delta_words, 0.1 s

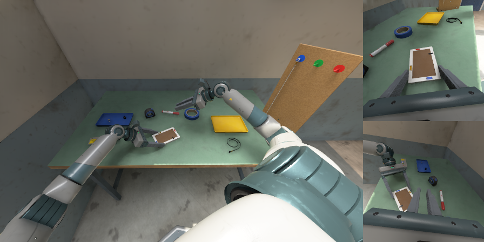R -20 453 590, -81 55 20, 21 -5 98, 20. L -139 624 496, 67 64 37, 49 0 -87, 99. Camera 1492, 0 69 72, 100 0 0

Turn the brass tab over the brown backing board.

R left 33 down 37 near 17 tipnear 1 ccw 10 tipright 3 close 8 L left 15 near 8 cw 9 close 22
